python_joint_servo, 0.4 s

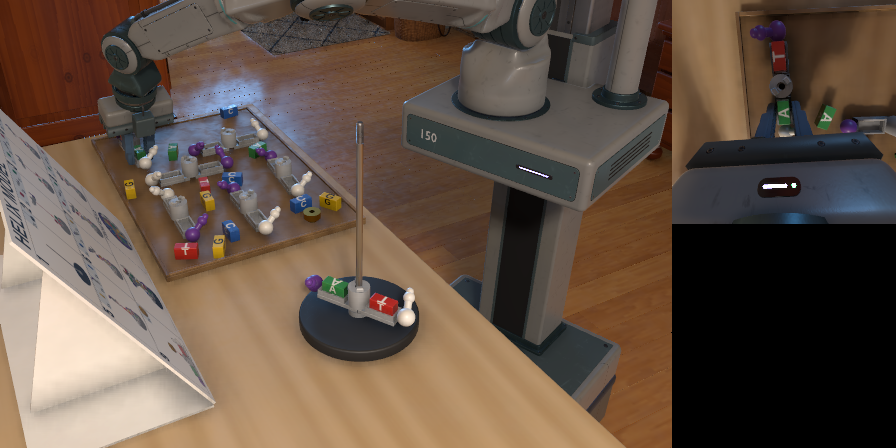R joints 5 71 -61 84 54 50 35, 499 -443 23, -9 -29 -95, -96 30 0, 22. Torso joints 490. Camera 1116 574 598, -63 -57 -54, -67 75 -1
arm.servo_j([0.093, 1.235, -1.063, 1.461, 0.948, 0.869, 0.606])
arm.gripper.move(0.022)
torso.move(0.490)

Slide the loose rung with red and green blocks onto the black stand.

arm.servo_j([0.074, 1.203, -1.078, 1.480, 0.928, 0.883, 0.605])
arm.gripper.move(0.000)
